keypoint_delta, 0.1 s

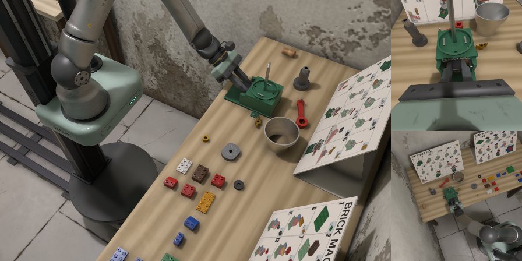R 142 934 843, 69 59 -42, -52 0 -85, 21. Camera 1765, -2 82 58, 100 3 0

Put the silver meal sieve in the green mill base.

R501499500490500482512500518
